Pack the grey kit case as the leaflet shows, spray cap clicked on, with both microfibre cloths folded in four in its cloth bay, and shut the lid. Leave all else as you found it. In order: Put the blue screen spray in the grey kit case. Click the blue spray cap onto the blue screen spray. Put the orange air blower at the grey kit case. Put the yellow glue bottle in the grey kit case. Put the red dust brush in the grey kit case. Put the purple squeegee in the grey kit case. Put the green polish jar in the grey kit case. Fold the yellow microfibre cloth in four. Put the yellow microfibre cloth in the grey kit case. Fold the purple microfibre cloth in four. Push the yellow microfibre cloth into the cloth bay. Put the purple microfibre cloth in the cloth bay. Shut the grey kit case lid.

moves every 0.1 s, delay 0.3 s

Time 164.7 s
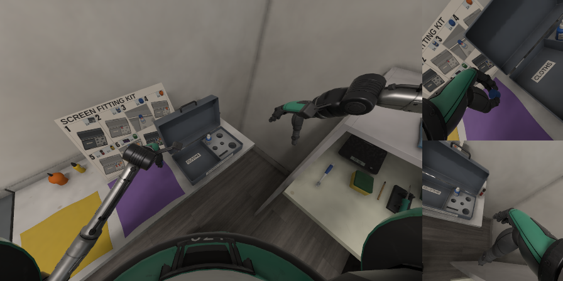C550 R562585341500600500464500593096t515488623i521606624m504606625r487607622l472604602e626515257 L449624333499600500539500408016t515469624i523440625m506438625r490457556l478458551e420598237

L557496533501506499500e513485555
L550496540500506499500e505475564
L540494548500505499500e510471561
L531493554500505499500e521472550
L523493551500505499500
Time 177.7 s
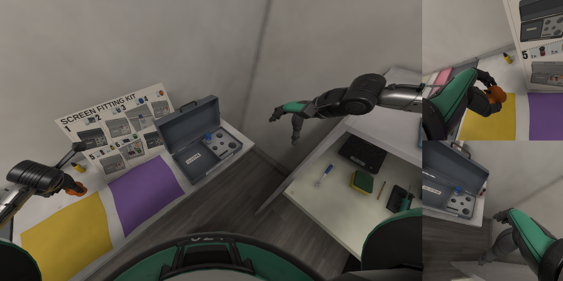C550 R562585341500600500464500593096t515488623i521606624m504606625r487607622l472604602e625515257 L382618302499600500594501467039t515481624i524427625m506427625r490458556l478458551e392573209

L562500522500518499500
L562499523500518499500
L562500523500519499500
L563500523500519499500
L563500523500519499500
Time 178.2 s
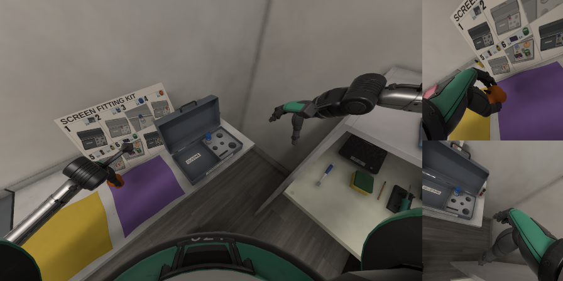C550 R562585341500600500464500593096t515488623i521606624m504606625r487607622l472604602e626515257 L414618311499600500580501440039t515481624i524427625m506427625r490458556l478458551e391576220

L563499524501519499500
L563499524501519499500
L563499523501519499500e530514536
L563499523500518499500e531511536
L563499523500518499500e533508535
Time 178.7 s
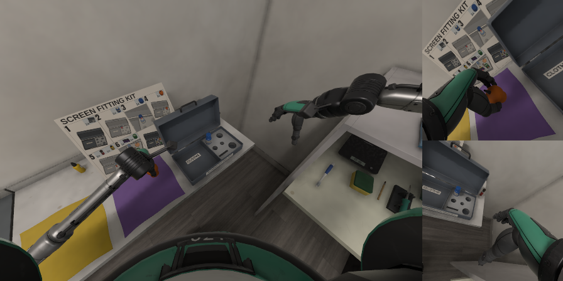C550 R562585341500600500464500593096t515488623i521606624m504606625r487607622l472604602e625515257 L445618323499600500557501418039t515481624i524427625m506427625r490458556l478458551e401588238

L563499523500519499500e534506534
L563500523501519500500e535503532
L563500522501519500500e536500531
L563499523501519499500e536496531
L563499523500519499500
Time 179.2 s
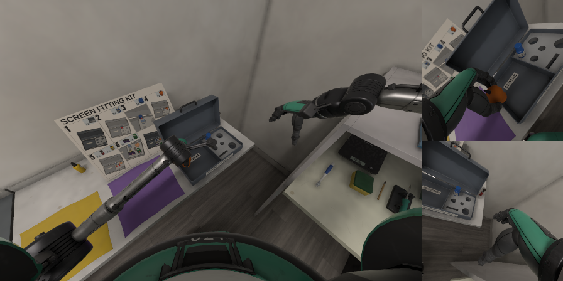C550 R562585341500600500464500593096t515488623i521606624m504606625r487607622l472604602e625515257 L476618334500600500528500404039t515481624i524427625m506427625r490458556l478458551e418594256

L560499527501519499500
L553499536501519499500
L540499547501518499500
L522498557501516499500
L505500562501514499500
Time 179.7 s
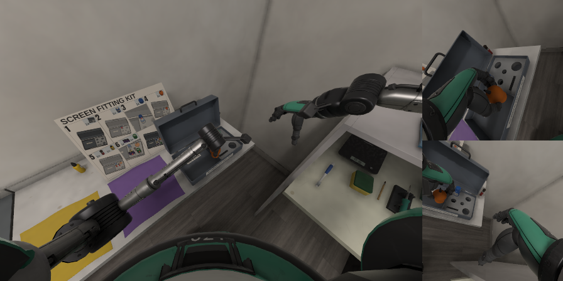C550 R562585341500600500464500593096t515488623i521606624m504606625r487607622l472604602e625515257 L506619347499600500496500400039t515481624i524427625m506427625r490458556l478458551e436591272

L494503564501511498500
L492509557501509498500e510467529
L494516541501506499500e506470524
L495518525e504479516
L497512511e502491506
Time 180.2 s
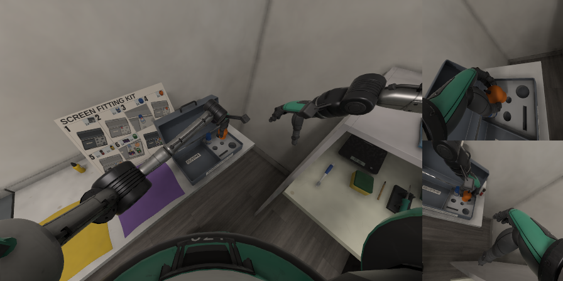C550 R562585341500600500464500593096t515488623i521606624m504606625r487607622l472604602e626515257 L512620376500600499472499404039t515481624i524427625m506427625r490458556l478458551e448579288

hold
L499499501
hold
hold
L500501500501500500500
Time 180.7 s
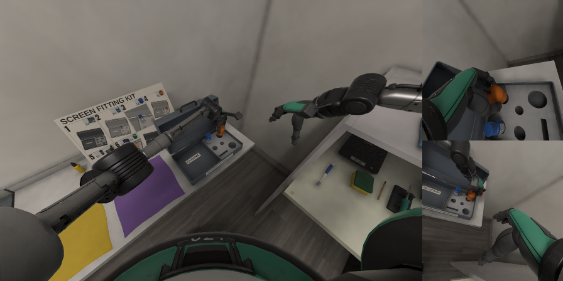C550 R562585341500600500464500593096t515488623i521606624m504606625r487607622l472604602e625515257 L510626385500600500468500405039t515481624i524427625m506427625r490458556l478458551e451570295

L500504500
L499506500501500500500e498499501
L499506500e497498501
L498505500501499500500e497499501
L499505500501500500500e498500500
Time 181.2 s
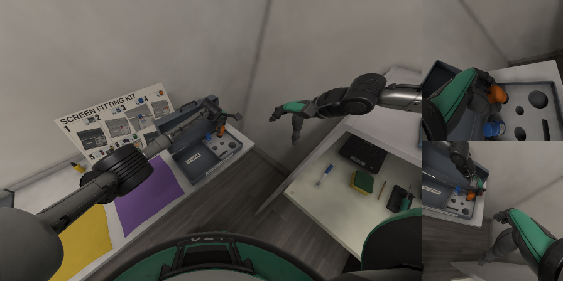C550 R562585341500600500464500593096t515488623i521606624m504606625r487607622l472604602e625515257 L510627385500600501468501405039t515481624i524427625m506427625r490458556l478458551e450570295

L499505500e499500500
L499506500
L500505500
L501505500
L500505500
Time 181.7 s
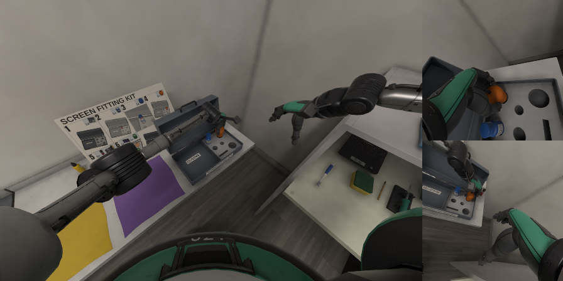C550 R562585341500600500464500593096t515488623i521606624m504606625r487607622l472604602e625515257 L510630385500600502468502405039t515481624i524427625m506427625r490458556l478458551e449570295

L500506500
L500505500e499497502
L500505500e499496503
L499505500e499496502
L500506499e500497501
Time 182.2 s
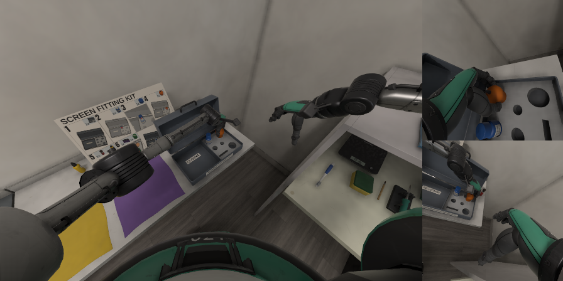C550 R562585341500600500464500593096t515488623i521606624m504606625r487607622l472604602e625515257 L510633385500600502468502405039t515481624i524427625m506427625r490458556l478458551e451570295

L500505500e501497502
L500505500e501498501
L500503500e501498501
hold
L500500500
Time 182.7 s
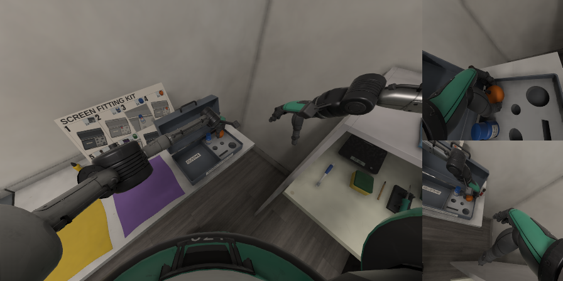C550 R562585341500600500464500593096t515488623i521606624m504606625r487607622l472604602e625515257 L510636385500600502468502405039t515481624i524427625m506427625r490458556l478458551e451568296

hold
L500500500
hold
hold
hold
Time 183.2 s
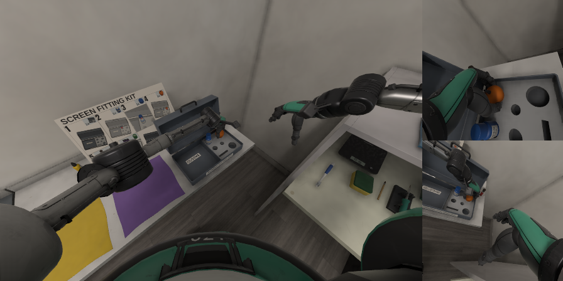C550 R562585341500600500464500593096t515488623i521606624m504606625r487607622l472604602e625515257 L510636385500600502468502405039t515481624i524427625m506427625r490458556l478458551e451567296

Lt501486498i499507499m500506499
Lt500497500i500502500m500502500
Lt500501500i500499500m500499500
Lt500501500i500499500m500499500
Lt500501500i500498500m500498500
Lt500502500i500498500m500498500
Lt500502500i500497500m500498500
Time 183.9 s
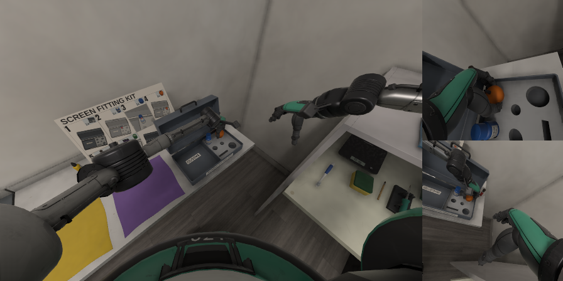C550 R562585341500600500464500593096t515488623i521606624m504606625r487607622l472604602e625515257 L510636385500600502468502405043t515483625i524426625m506426626r490458556l478458551e451568296

Li500498500m500498500r500501501l500501501
L500495499r500503503
L500481499t500499500i499500500r500501506l501502505
L500467500r500500505l501501504
L499462501r500500503
L500468500r500500502l500500502
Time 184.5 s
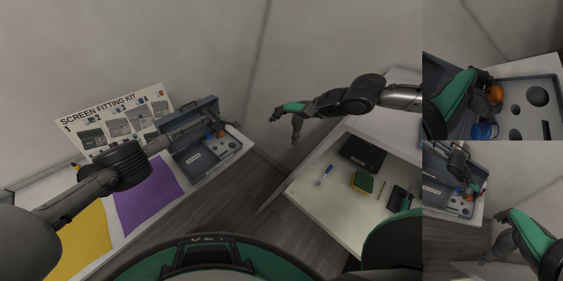C550 R562585341500600500464500593096t515488623i521606624m504606625r487607622l472604602e625515257 L510635385500600502468502405048t515485625i525423625m507422626r490459557l478459552e450568296

L499482499r500500502
Lr500500502l500500502
L500499500r500500502
Lr500500502l500500502
hold
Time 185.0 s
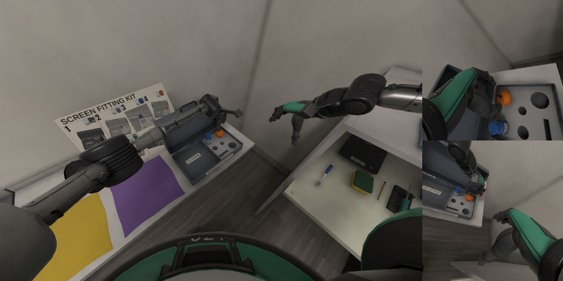C550 R562585341500600500464500593096t515488623i521606624m504606625r487607622l472604602e626515257 L510621385500600503468502405047t515484624i524423625m507422626r490460563l478461557e445565298

Ll501500501e503505497
L500499500e507512493
Le511516490
Le513516489
L500500501e514514489
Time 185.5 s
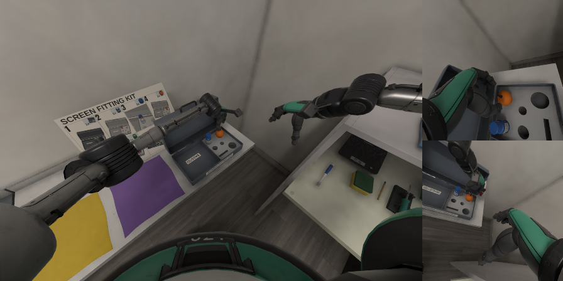C550 R562585341500600500464500593096t515488623i521606624m504606625r487607622l472604602e625515257 L510620385500600503468502405047t515484624i524423625m507422626r490460566l478461559e445565298

Le516513489
L500500500501500500500e516513488
Le512510490
hold
hold
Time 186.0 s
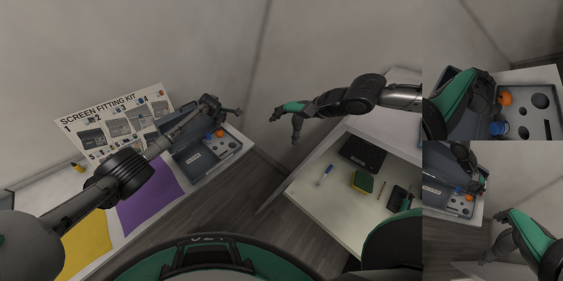C550 R562585341500600500464500593096t515488623i521606624m504606625r487607622l472604602e625515257 L510620385500600502468502405047t515484624i524423625m507422626r490460566l479461559e452573293

hold
L496486498t500496500i500504500m500505500e490498503
L491472494i500502500m500502500e476496507
L479460486t501489498i500505499m500505498r500500498l500500499e463498505
L469460477499501500500t500499500i500501500m500501500r501500500l500500501e458504497
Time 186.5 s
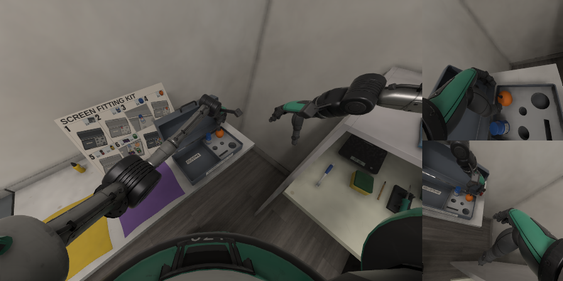C550 R562585341500600500464500593096t515488623i521606624m504606625r487607622l472604602e625515257 L510621385500600503468503405047t515484624i524423625m507422626r490460566l479461559e455575290

L458470470499503500500t500495499i500504500m500504499r500500499l500501500e457514485
L450484465499504500500t499503501i500500501m500500501r500500501l500500501e455520476
L446495462498504500500
L445499462498504500500i500499500
L446501462498504501500t500501500
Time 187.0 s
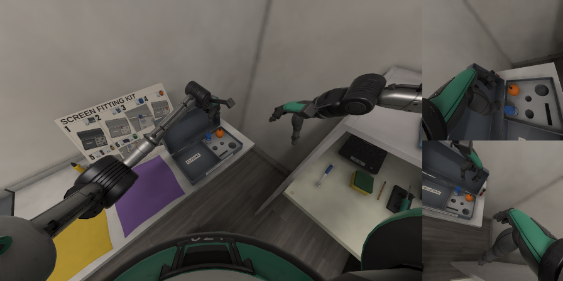C550 R562585341500600500464500593096t515488623i521606624m504606625r487607622l472604602e625515257 L498604377500600504467504406035t515477624i524427625m507427625r490460565l479461559e438577289

L446500462499503501500
L446500462499504500500
L445501462498504500500
L445501462498504500500
L445500462498504500500
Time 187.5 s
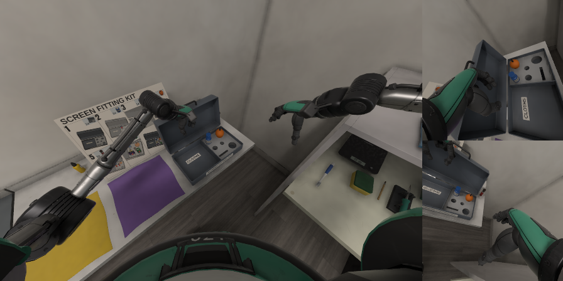C550 R562585341500600500464500593096t515488623i521606624m504606625r487607622l472604602e626515257 L472603358500600503462503408037t515479624i524427625m507427626r490460566l479461560e414584271

L445501461499504500500
L445501462499503500500
L447501462499503500500
L449500463499503500500e479468447
L449500463499504501500e494483446
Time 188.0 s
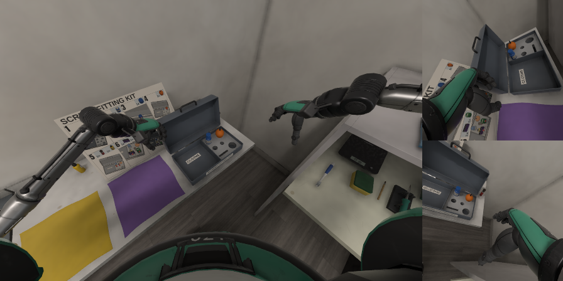C550 R562585341500600500464500593096t515488623i521606624m504606625r487607622l472604602e626515257 L444603339500600502455502410037t515479624i524427625m507427626r490460566l479461560e391577247

L447500463498504501500e507498448
L446500462498504501500
L445500462499504500500
L444500464499504500500
L442501467499503500500
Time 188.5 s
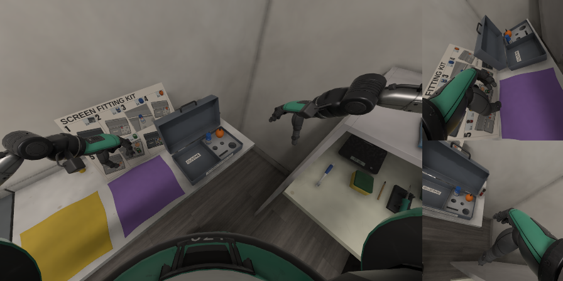C550 R562585341500600500464500593096t515488623i521606624m504606625r487607622l472604602e626515257 L419603320500600502450502413037t515479624i524427625m507427626r490460566l479461560e383566219

L440501479499503501500
L438501493498503501500
L440500513
L444500529499502500500e473480538
L451500542e471474547
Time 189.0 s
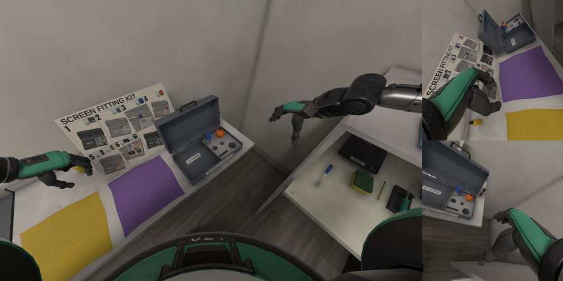C550 R562585341500600500464500593096t515488623i521606624m504606625r487607622l472604602e625515257 L390603304500600501445501416037t515479624i524427625m507427626r490460566l479461560e391569204

L457500548e473469551
L466504542
L473508533
L478512527
L479519525
